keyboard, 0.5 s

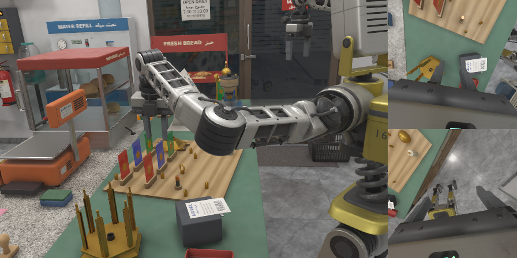R 402 187 1311, 0 100 0, 76 0 65, 110. L -120 323 856, -2 99 13, 98 4 -17, 36. Base. Camera 603, -2 34 94, 100 5 0

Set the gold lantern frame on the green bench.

L> a64 f68 s73 k5 q34 l4
